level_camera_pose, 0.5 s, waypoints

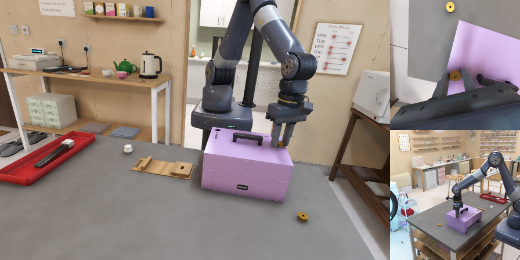R 278 281 603, -1 100 0, -93 0 -36, 32. Base. Camera 1290, 2 39 92, 100 -6 0
R569570401499600500407500464032 B500500500

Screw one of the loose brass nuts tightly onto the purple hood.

R569570401499600501499501400032
